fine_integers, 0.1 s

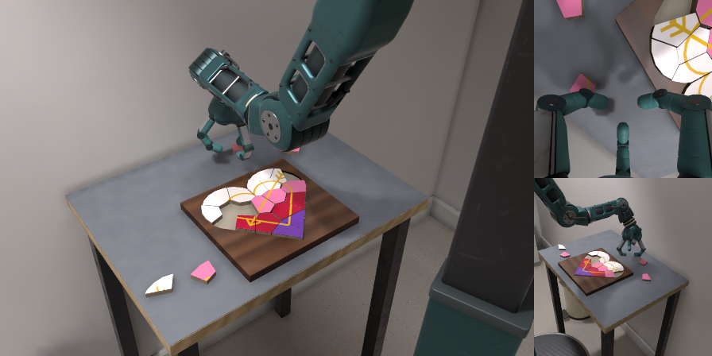R 478 -221 45, 0 1 -100, -10 100 1, 45, tips 0 -31 136, 27 16 136, -27 16 136. Base. Camera -137 568 731, 44 -66 -61, -83 -55 0
47802,-22094,4492,1544,-31338,-181,4529,0,-3057,13607,2688,1552,13627,-2704,1561,13638,0,0,0

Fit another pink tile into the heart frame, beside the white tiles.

49914,-26730,3844,2518,-31324,-78,4527,0,-3061,13608,2639,1506,13619,-2760,1543,13617,-12,1,4
